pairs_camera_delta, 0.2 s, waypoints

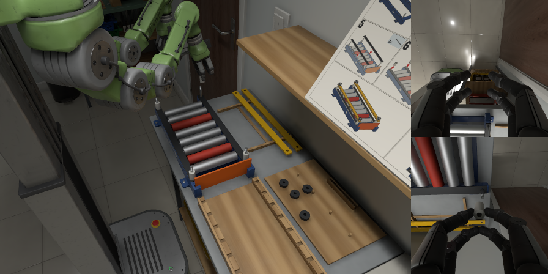R 1 -254 1206, 26 65 71, -38 -61 69, 14, tips 18 -15 146, 18 15 146, -18 5 143, -18 -7 143. L -163 -390 1382, 4 73 68, 92 -29 25, 31, tips 18 23 147, 18 -23 147, -18 -23 147, -18 23 147. Base. Camera 799, -5 -73 -68

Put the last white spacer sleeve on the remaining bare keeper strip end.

R: position x=-2 y=-4 z=+8 rotation rx=+0.4 ry=-0.3 rz=+0.3 grip=-14 thumb thumb_x=+0 thumb_y=+11 thumb_z=-5 index index_x=+0 index_y=-18 index_z=-7 middle middle_x=+0 middle_y=-8 middle_z=-4 ring ring_x=+0 ring_y=+8 ring_z=-4 | L: position x=+0 y=+0 z=-1 thumb thumb_x=+0 thumb_y=+0 thumb_z=+0 index index_x=+0 index_y=+1 index_z=+0 middle middle_x=+0 middle_y=+0 middle_z=+0 ring ring_x=+0 ring_y=+0 ring_z=+0 | base forward=+0 left=+0 turn_left=+0.0
